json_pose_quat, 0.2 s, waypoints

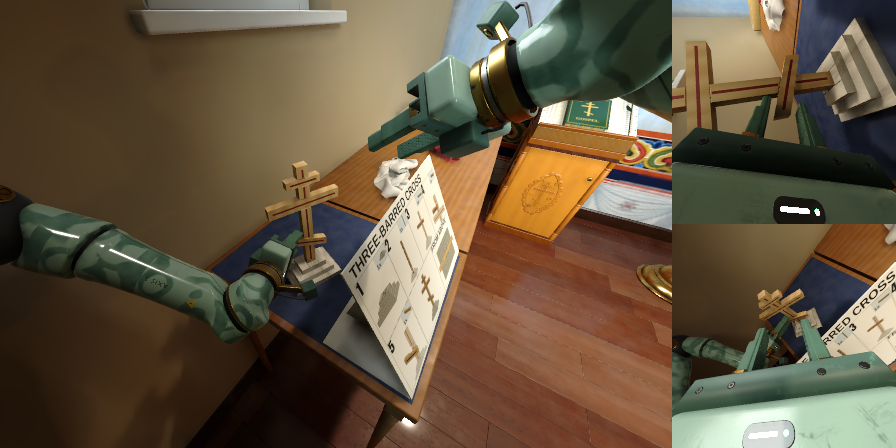R 495 -61 390, 51 58 -63, 44 -81 -39, 46. L 550 112 135, 94 -21 -28, -21 31 -93, 36. Base. Camera 172 3 529, 75 3 -66, 4 -100 0
{"right": {"position": [0.495, -0.061, 0.390], "rotation": [0.270, -0.892, -0.146, -0.331], "gripper": 0.046}, "left": {"position": [0.550, 0.112, 0.135], "rotation": [0.434, -0.415, 0.683, -0.415], "gripper": 0.036}, "base": [0.000, 0.000, 0.000]}

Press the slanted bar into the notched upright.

{"left": {"position": [0.540, 0.109, 0.136], "rotation": [0.434, -0.416, 0.682, -0.416]}}
